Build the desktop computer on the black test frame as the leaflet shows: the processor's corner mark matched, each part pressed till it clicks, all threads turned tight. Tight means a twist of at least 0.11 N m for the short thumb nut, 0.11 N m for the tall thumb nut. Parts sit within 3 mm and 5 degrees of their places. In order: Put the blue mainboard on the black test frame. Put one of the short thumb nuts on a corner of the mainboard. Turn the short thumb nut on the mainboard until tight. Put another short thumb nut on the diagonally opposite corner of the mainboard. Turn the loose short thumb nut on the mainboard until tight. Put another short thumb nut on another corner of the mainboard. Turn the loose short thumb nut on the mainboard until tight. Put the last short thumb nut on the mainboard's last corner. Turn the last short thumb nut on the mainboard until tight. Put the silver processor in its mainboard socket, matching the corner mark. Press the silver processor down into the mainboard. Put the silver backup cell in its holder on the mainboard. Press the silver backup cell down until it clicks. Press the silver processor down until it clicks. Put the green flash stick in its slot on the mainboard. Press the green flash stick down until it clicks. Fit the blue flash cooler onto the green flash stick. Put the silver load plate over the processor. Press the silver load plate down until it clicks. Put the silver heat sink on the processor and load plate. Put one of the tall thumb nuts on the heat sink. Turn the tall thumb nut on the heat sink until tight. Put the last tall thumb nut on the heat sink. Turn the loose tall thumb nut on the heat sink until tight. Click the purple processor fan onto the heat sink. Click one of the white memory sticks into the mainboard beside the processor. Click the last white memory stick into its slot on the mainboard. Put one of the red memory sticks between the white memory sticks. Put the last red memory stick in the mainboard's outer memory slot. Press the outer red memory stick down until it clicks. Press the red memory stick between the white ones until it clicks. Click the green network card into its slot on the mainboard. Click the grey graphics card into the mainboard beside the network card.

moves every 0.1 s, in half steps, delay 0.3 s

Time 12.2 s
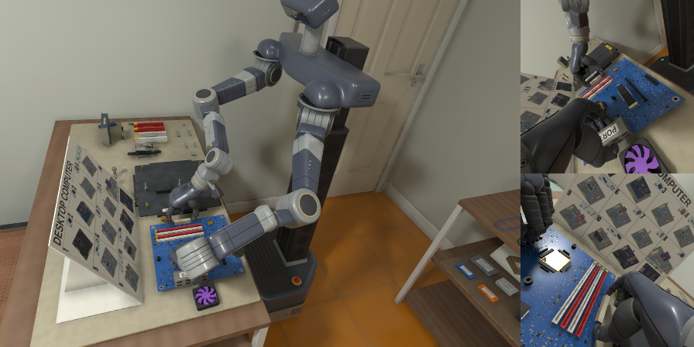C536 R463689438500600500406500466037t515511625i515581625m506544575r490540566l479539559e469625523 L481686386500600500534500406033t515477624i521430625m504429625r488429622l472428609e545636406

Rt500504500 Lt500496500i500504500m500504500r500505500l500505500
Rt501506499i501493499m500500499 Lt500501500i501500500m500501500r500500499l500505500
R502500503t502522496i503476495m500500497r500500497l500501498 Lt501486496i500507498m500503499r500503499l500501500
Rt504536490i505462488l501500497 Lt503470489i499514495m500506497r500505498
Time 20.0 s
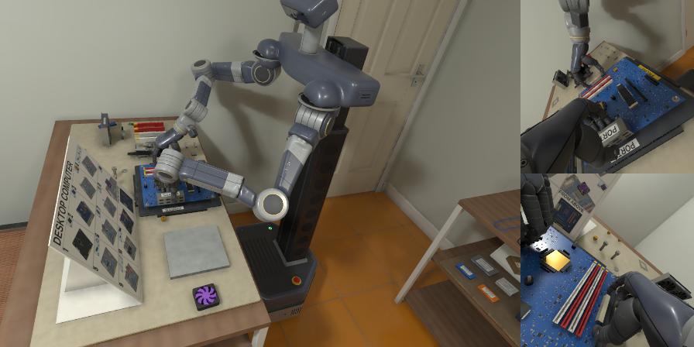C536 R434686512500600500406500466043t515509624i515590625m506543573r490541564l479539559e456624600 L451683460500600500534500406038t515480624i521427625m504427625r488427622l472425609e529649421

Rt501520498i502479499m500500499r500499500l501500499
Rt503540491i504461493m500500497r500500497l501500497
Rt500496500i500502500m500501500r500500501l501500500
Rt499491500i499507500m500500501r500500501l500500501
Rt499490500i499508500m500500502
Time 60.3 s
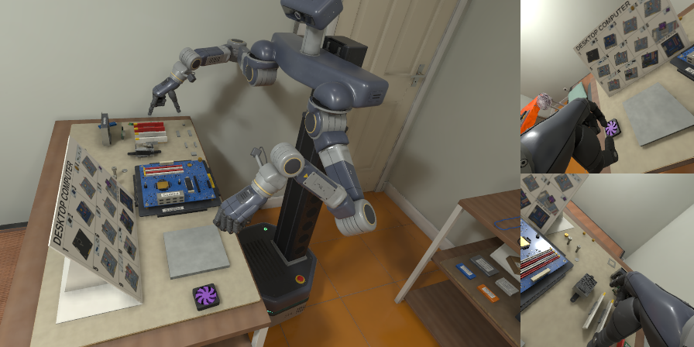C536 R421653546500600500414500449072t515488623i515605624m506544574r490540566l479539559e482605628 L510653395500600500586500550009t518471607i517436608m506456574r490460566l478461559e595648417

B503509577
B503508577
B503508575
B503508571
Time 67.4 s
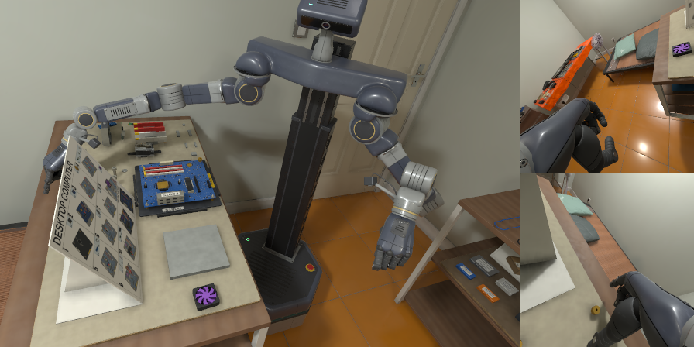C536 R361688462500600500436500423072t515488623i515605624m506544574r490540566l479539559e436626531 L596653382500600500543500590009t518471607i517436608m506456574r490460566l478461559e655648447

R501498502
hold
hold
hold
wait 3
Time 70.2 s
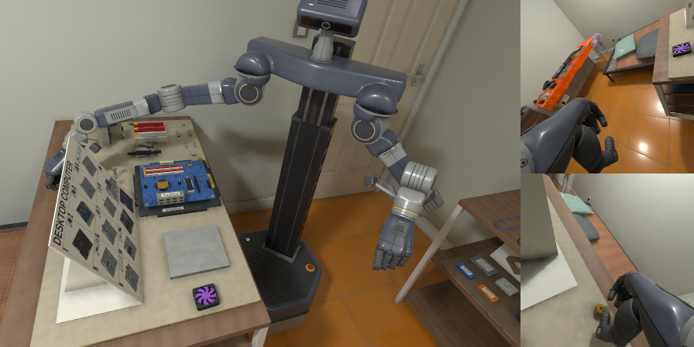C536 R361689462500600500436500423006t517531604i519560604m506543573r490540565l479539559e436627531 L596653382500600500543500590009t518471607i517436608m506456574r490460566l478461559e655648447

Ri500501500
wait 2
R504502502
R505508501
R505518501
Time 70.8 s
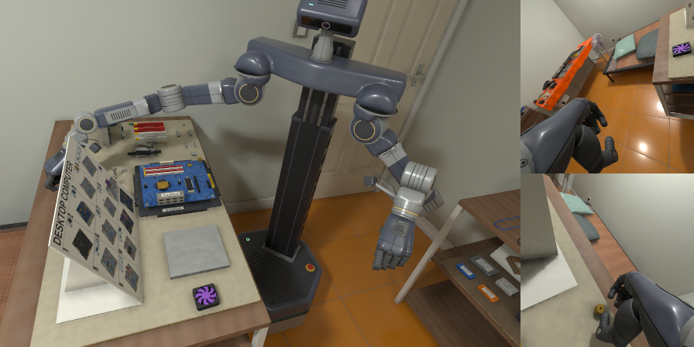C536 R361689462500600500436500423015t517526606i517568608m506543574r490540566l479539560e436627531 L596653382500600500543500590009t518471607i517436608m506456574r490460566l478461559e655648447

R504524502
R501522502
R503514501
R503506501
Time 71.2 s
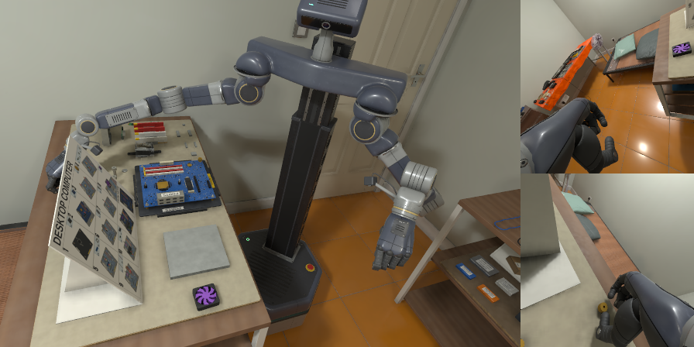C536 R361693463500600500436500423015t517526606i517568608m506543574r490540566l479539560e437629530 L596653382500600500543500590009t518471607i517436608m506456574r490460566l478461559e655648447

hold
hold
hold
hold
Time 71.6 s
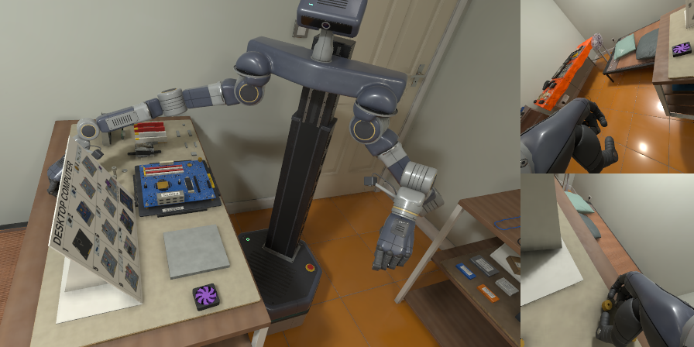C536 R361696462500600500436500423015t517526606i517568608m506543574r490540566l479539560e437630530 L596653382500600500543500590009t518471607i517436608m506456574r490460566l478461559e655648447

hold
hold
R503496501
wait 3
Rt501505501i501495500
hold
Ri500495500
Rt500502500i500495500
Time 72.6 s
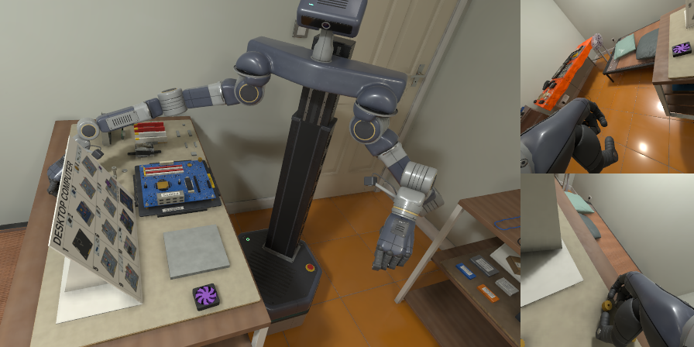C536 R361695462500600500436500423013t517527606i518567608m506543574r490540566l479539560e437630530 L596653382500600500543500590009t518471607i517436608m506456574r490460566l478461559e655648447

Ri500495500
Rt500502500i501495500
Rt500499499i500499499
Rt500502498i500498498m500500499r500500499l500500499
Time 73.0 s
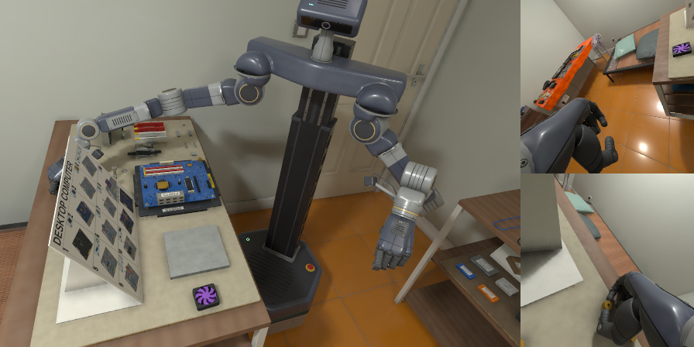C536 R361695462500600500436500423006t518531607i518560608m506543574r490540566l479539560e437630530 L596653382500600500543500590009t518471607i517436608m506456574r490460566l478461559e655648447

Rt501504497i501496497m500500497r500500497l501500497
Rt501506497i501495497
R501492502t500504498m500500497r500500497l501501497
R501482502t500505498i501493497m500500497r500500497l501500497
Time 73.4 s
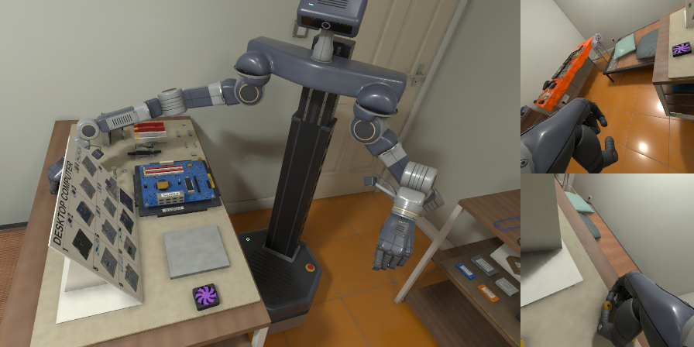C536 R361695462500600500436500423004t518532606i518559608m507543573r490540565l479539559e437630530 L596653382500600500543500590009t518471607i517436608m506456574r490460566l478461559e655648447

R503462501m500500497r500500497
R503440501m500500497r500500497l500500498
R501422502e490458518
R501414502m500500497r500501497l500500498
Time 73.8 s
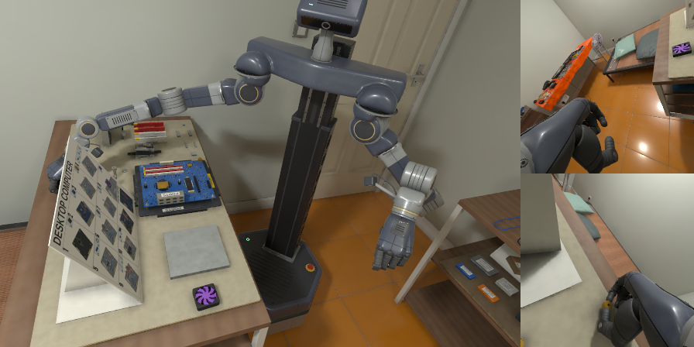C536 R361692462500600500436500423004t518533606i518559608m507543569r491540561l480539555e437629531 L596653382500600500543500590009t518471607i517436608m506456574r490460566l478461559e655648447

R504412502
R503412501500500500500m500500497l500501498
R503412501r499501498
R503410501e491450501
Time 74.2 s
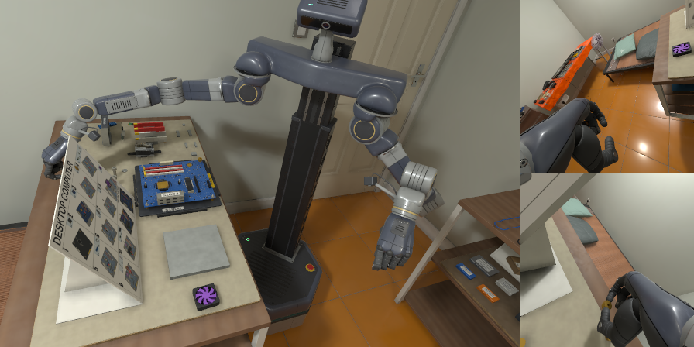C536 R361674462500600500436500423004t518533606i518559608m507544566r491541558l479540553e435620535 L596653382500600500543500590009t518471607i517436608m506456574r490460566l478461559e655648447

R503410501m500501499r499501499l500501499
R505410501500498500500
R512408500500496500500
R516406500500492500500e498452497 Le500500500
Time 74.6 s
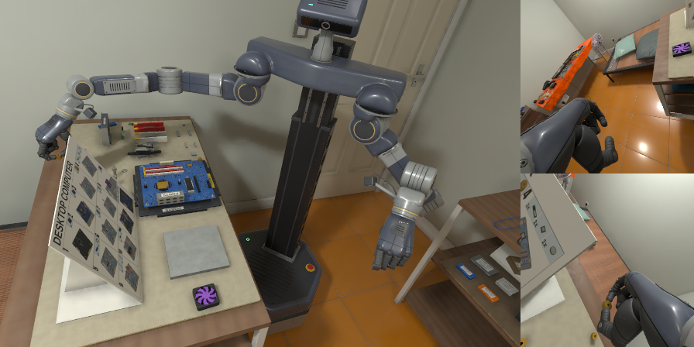C536 R361654462500600500436500423004t518533606i518559608m507544564r490542556l478541551e434610536 L596653382500600500543500590009t518471607i517436608m506456574r490460566l478461559e655648447

R522406498500488500500e501452497
R533408497500484500500e500456496
R545412494499478498500e501460497
R557420494499470498500
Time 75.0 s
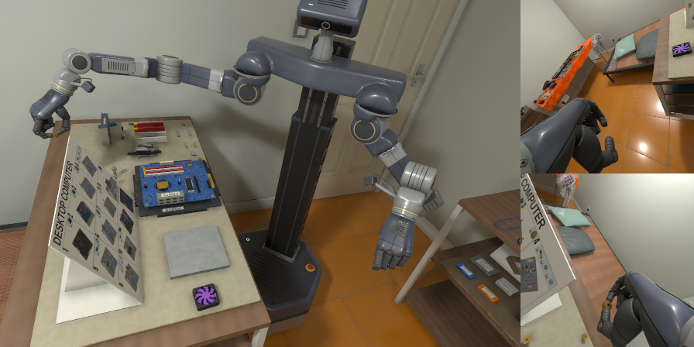C536 R365634462499600500440500420004t518533606i518559608m507544563r490542556l478541551e433600536 L596653382500600500543500590009t518471607i517436608m506456574r490460566l478461559e655648447

R566436493500466500500
R568454492498464501500
R569468491497462499500
R569484491499462498500e501500506
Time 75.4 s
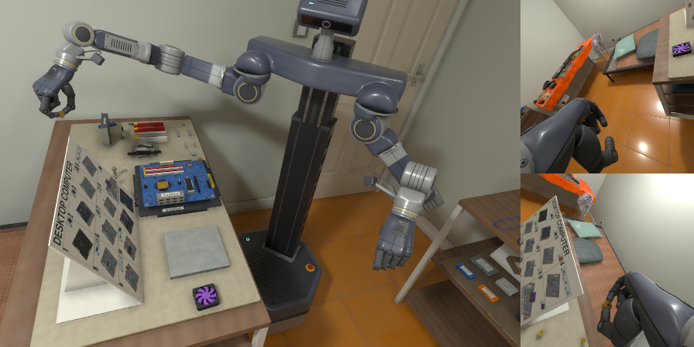C536 R376617460500600500459500409004t518533606i518559608m507544563r490542556l478541551e434593538 L596653382500600500543500590009t518471607i517436608m506456574r490460566l478461559e655648447

R578492490500458500500
R595496487500450500500
R601500486499446498500e498518497
R593502488499452498500e498514497
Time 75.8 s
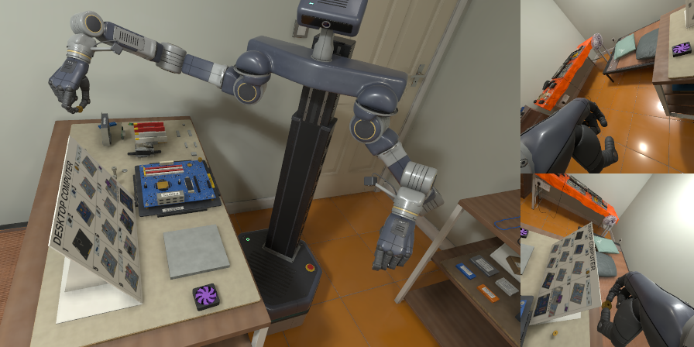C536 R392613457499600499488499401004t518533606i518559608m507544563r490542556l478541551e435594540 L596653382500600500543500590009t518471607i517436608m506456574r490460566l478461559e655648447

R583508490499458498500e497518495
R574518491499460498500e496524489
R568536492499462498500e497534490
R563554492499466498500e500542496
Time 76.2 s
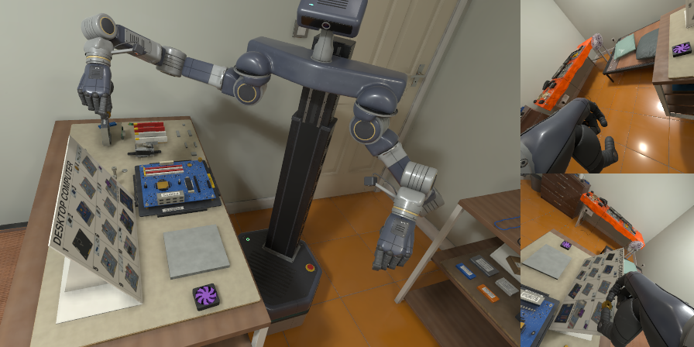C536 R412613454500600498525498403004t518533606i518559608m507544563r490542556l478541551e434598540 L596653382500600500543500590009t518471607i517436608m506456574r490460566l478461559e655648447

R556566492500472500500e500546496
R544576495500478500500e503550501
R531580498499484498500e505546504
R520578498499490498500
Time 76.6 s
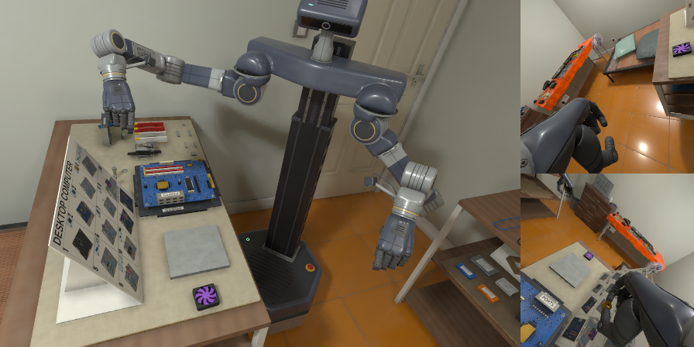C536 R426625452501600498549498413004t518533606i518559608m507544563r490542556l478541551e434606539 L596653382500600500543500590009t518471607i517436608m506456574r490460566l478461559e655648447

R512576500500494500500
R508576502500496500500
R505574501e510540505
R503572501e510534505
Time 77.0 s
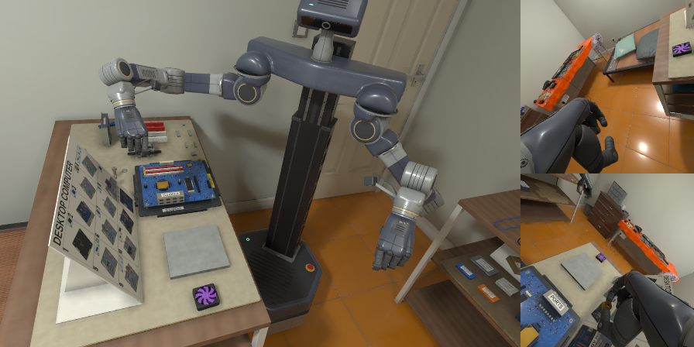C536 R431642451501600498556498418004t518533606i518559608m507544563r490542556l478541551e435617540 L596653382500600500543500590009t518471607i517436608m506456574r490460566l478461559e655648447

R501572502e512536504
R501572502e514538503
R499572503e514538501
R499570503e514534501
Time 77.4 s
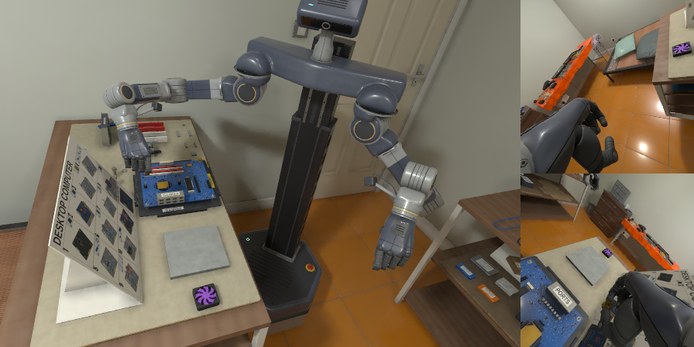C536 R431659451502600498557497418004t518533606i518559608m507544563r490542556l478541551e438626541 L596653382500600500543500590009t518471607i517436608m506456574r490460566l478461559e655648447

R501570502e513532499
R501568502t499504498i502492496m500501499r500501500e513530499
R501556502
R501538502
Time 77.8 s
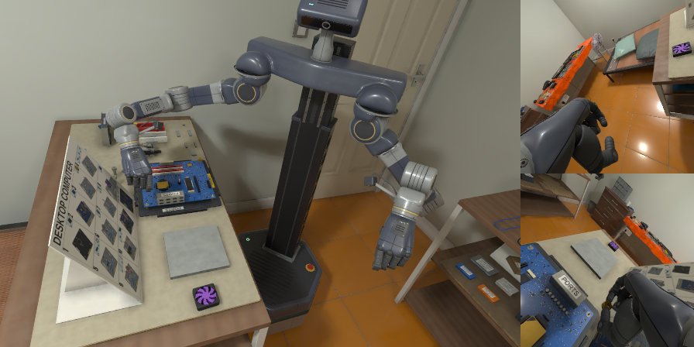C536 R431675451502600498557497418004t518533606i518559608m507544563r490542556l478541551e441633541 L596653382500600500543500590009t518471607i517436608m506456574r490460566l478461559e655648447

R501522502
hold
hold
hold
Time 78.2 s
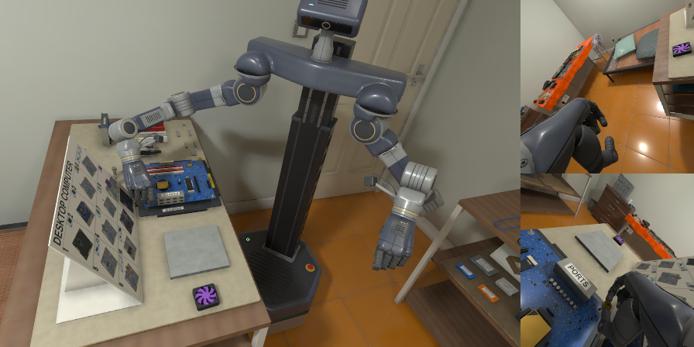C536 R431685451502600498557497418004t518533606i519559608m507545562r490543556l478541551e443638541 L596653382500600500543500590009t518471607i517436608m506456574r490460566l478461559e655648447

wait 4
R501500502
R501502502
R500506500
R500510500
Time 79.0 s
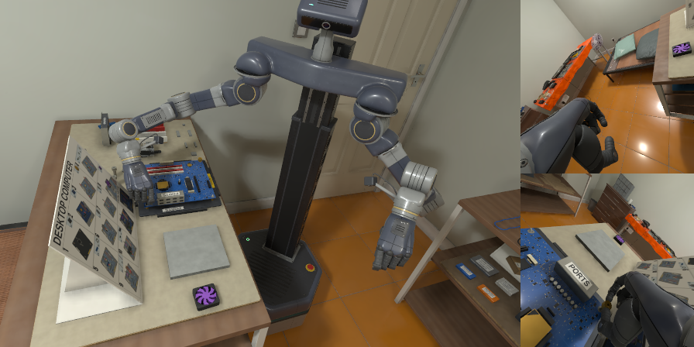C536 R431685451502600498557497418004t518533606i519559608m507545562r490543556l478541551e444638541 L596653382500600500543500590009t518471607i517436608m506456574r490460566l478461559e655648447

R501512502
R499510503
R501508502
R501504502
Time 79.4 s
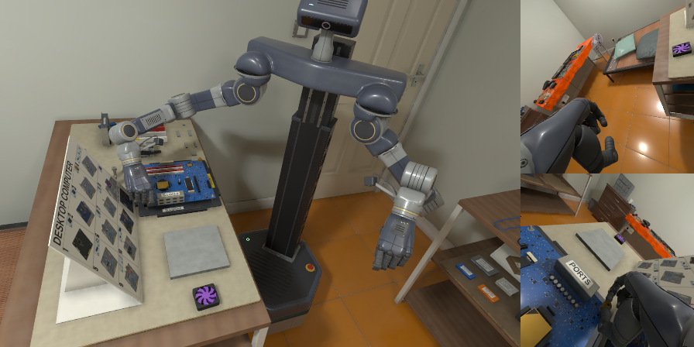C536 R431687451502600498557497418004t517533606i519559608m507545562r490543556l478541551e444639541 L596653382500600500543500590009t518471607i517436608m506456574r490460566l478461559e655648447

hold
hold
hold
Rt501504498
hold
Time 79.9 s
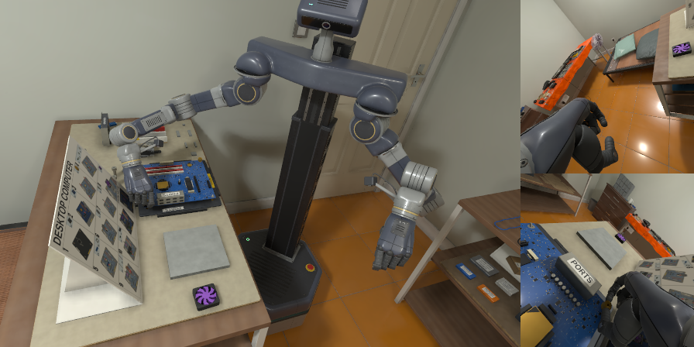C536 R431688451502600498557497418004t517533606i519559608m507545562r490543556l478541551e444640541 L597653382500600500543500590009t518471607i517436608m506456574r490460566l478461559e655648447

hold
Rt500502499i500496498
Rt499500500i500499500
Rt500498500i500502500
Rt500497500i500503500
Rt500496501i500503500
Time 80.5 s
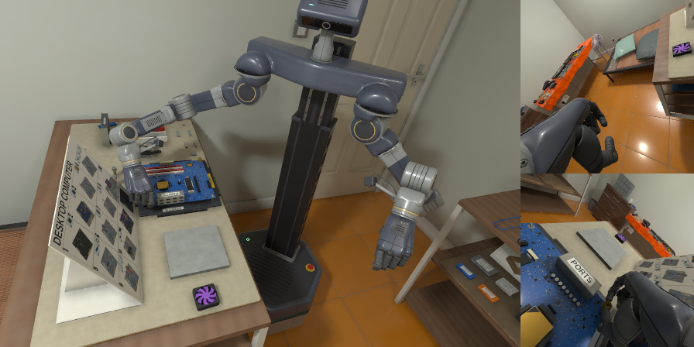C536 R431688451502600498557497418005t518532607i519559608m507545562r490543556l478541551e444640541 L596653382500600500543500590009t518471607i517436608m506456574r490460566l478461559e655648447

Rt500498500
Rt500500499i500502500m500499504r500499502l500500502
Rt500501499i499502499m500499506r500498506l500499503
R508500505501498502500i499501500m500500506l501498506
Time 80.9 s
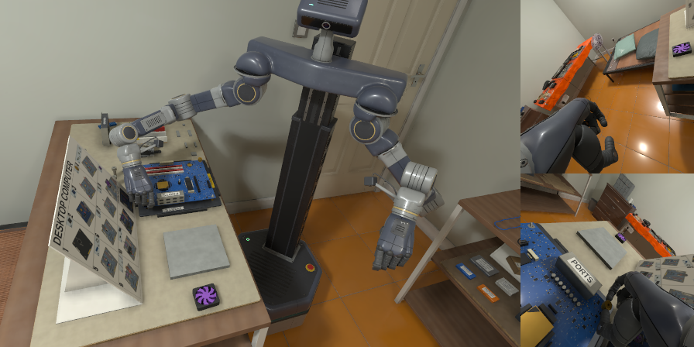C536 R431689451502600498557497418010t518529607i519562608m507545562r490543556l478541551e444640541 L596653382500600500543500590009t518471607i517436608m506456574r490460566l478461559e655648447

R518506515502498503500m500500506
R516508523504500502500m500499505r500500502l500500503
R499502526m500499504r500500502l500500502
R483498515r500500502l500500502
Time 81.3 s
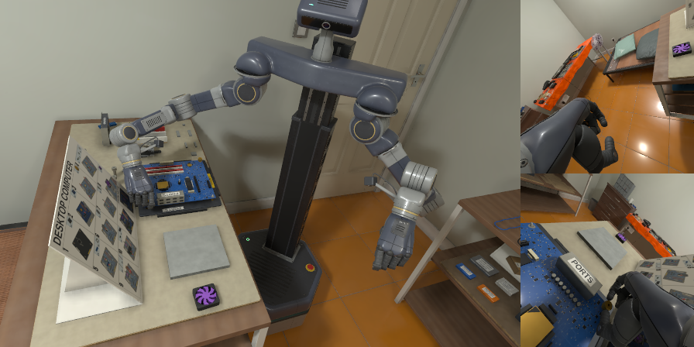C536 R432689451501600499558498419010t518529606i518564608m507545569r490541562l479540556e445640542 L596653382500600500543500590009t518471607i517436608m506456574r490460566l478461559e655648447

R480498491m500500502r500500502e489488486
R477500481r500500502
R467500485
R477500481
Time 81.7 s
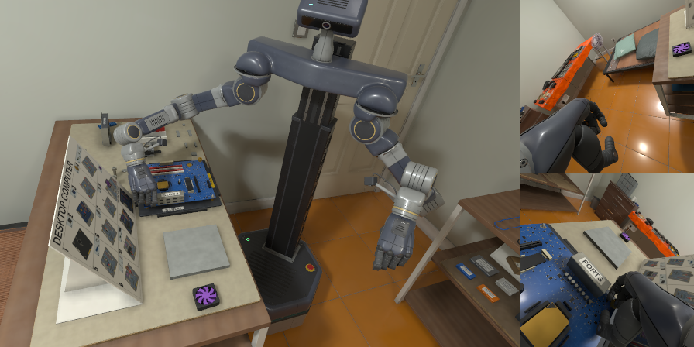C536 R431690455501600500558500418009t518529606i518564608m507544573r490541564l478539559e445639543 L597653382500600500543500590009t518471607i517436608m506456574r490460566l478461559e655648447

R507500465i500496498
R529498471
R528498500i500500499
R526498520i500501500
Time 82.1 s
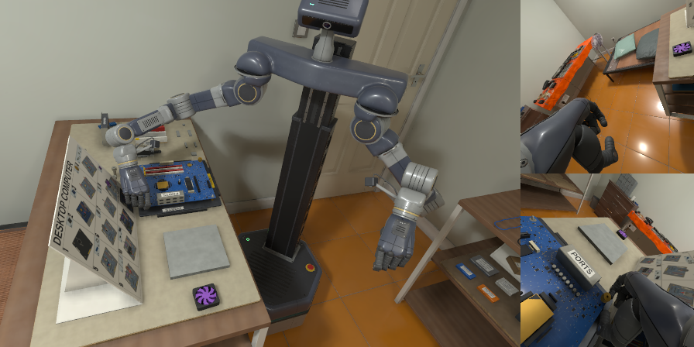C536 R427690450500600500558500418010t518529606i518564608m507544575r490540566l478540559e443638537 L596653381500600500543500590009t518471607i517436608m506456574r490460566l478461559e655648447

R535498519500500500500e507504524
R528498523t505502500e507500524
R503498536e509500527
R478498530t502503499
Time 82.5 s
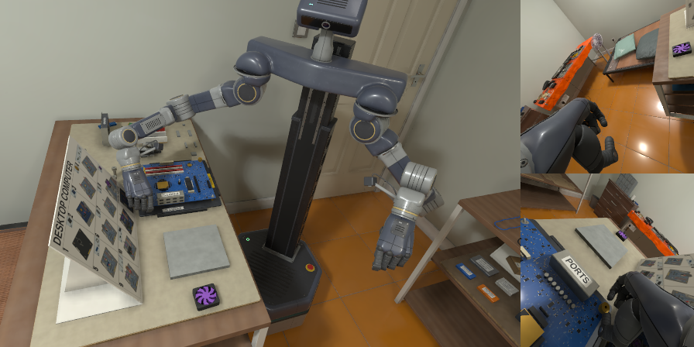C536 R432690449499600500557500418011t514528607i518564607m507544575r490540566l478540559e444639540 L596653382500600500543500590009t518471607i517436608m506456574r490460566l478461559e655648447

R476500503t500500499
R476500484t499500500
R466500486t499499500
R477500481i500497500
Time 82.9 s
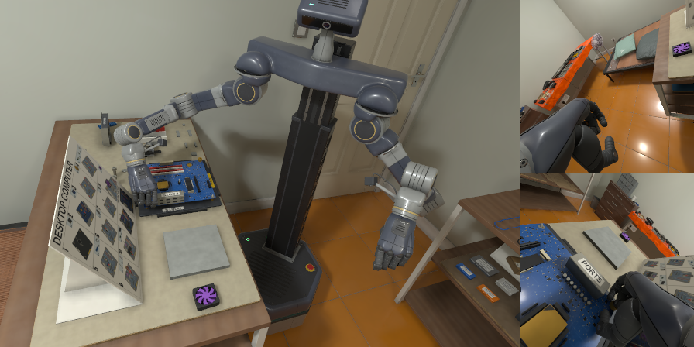C536 R432690455500600500558500418009t519530607i518565607m507544575r490540566l478540559e445639543 L597653382500600500543500590009t518471607i517436608m506456574r490460566l478461559e655648447

R510500466
R529498471
R528498500e502500508
R526498520
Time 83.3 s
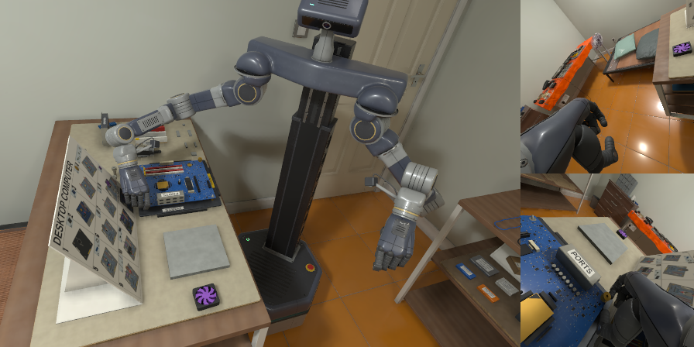C536 R427690450500600500558500418009t518530606i518564608m507544575r490540566l478540559e443638537 L596653381500600500543500590009t518471607i517436608m506456574r490460566l478461559e655648447

R535498519i500501500
R528498523t505502499
R503498536
R478498530
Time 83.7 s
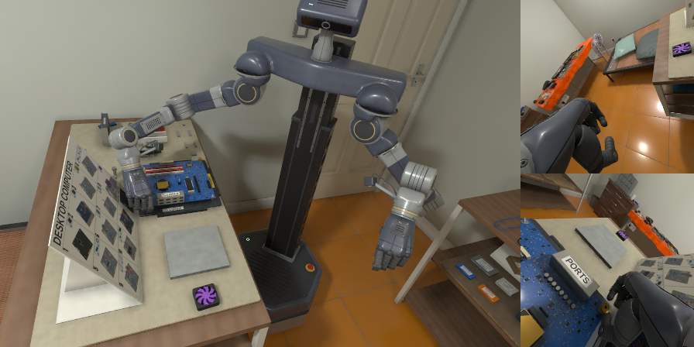C536 R432690449499600500557501418011t514528607i518564608m507544575r490541566l478540559e444639540 L596653382500600500543500590009t518471607i517436608m506456574r490460566l478461559e655648447

R475500501t500501500
R475500485t499500500
R467500487
R478500483i499497499
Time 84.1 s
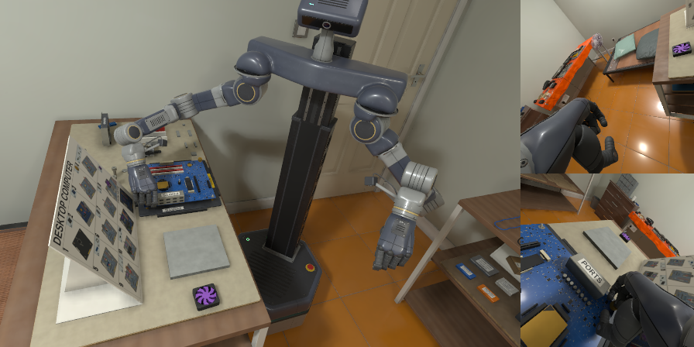C536 R432690455500600500558500418009t519530606i518565608m507544575r490540566l478540559e445640542 L597653382500600500543500590009t518471607i517436608m506456574r490460566l478461559e655648447

R510500466i500496499e489492474
R529498471
R528498500
R526498520i500501500
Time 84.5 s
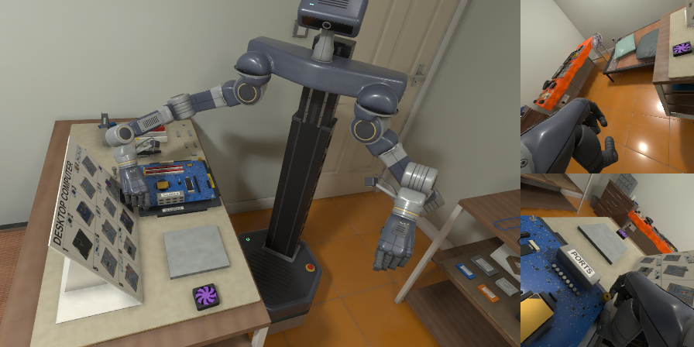C536 R427690450500600500558500418009t518530606i517565608m507544575r490540566l478540559e443638537 L596653381500600500543500590009t518471607i517436608m506456574r490460566l478461559e655648447

R535498519
R528500523t505502499
R503498536t505503498
R478498530i500499500
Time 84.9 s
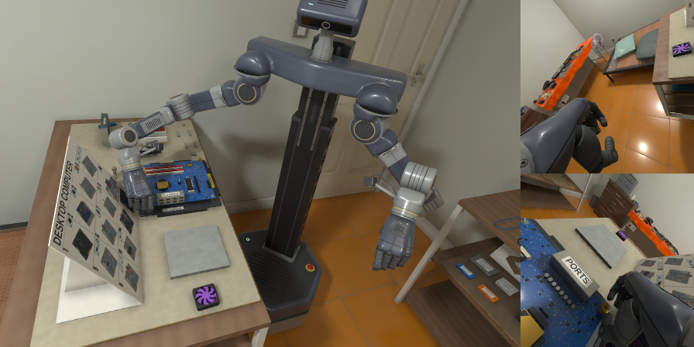C536 R432690449499600500557501418011t513528607i518564608m507544575r490541566l478540559e444639540 L596653382500600500543500590009t518471607i517436608m506456574r490460566l478461559e655648447

R475500501t500501500
R475500485t499500500e484488477
R467498487e484486477
R478500483t499499500e488490477
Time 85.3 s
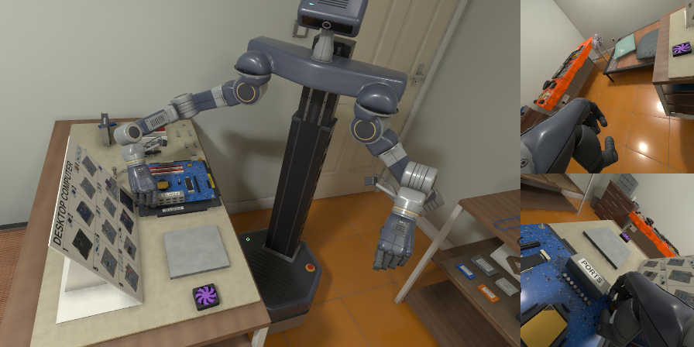C536 R432690455500600500558500418009t519530606i518565608m507544575r490541566l478540559e445640542 L597653382500600500543500590009t518471607i517436608m506456574r490460566l478461559e655648447

R508500467e491496473
R529500471
R529498499
R527498518
